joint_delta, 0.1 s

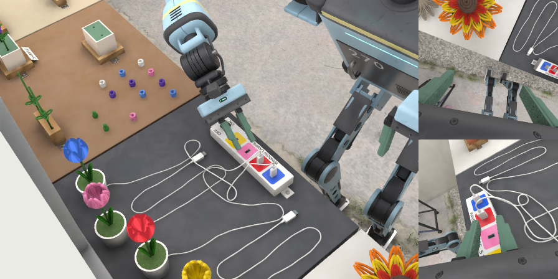R joints 118 69 -99 126 -70 34 -26, 443 -149 858, 16 78 -61, 94 -32 -15, 27. L joints 160 44 -94 102 -59 106 -119, 449 218 1101, 0 0 -100, 0 -100 0, 110. Torso joints 321. Base. Camera 945 307 1718, -41 -47 -78, -69 72 -7

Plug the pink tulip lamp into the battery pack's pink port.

R582466474485424607757500 B500500500
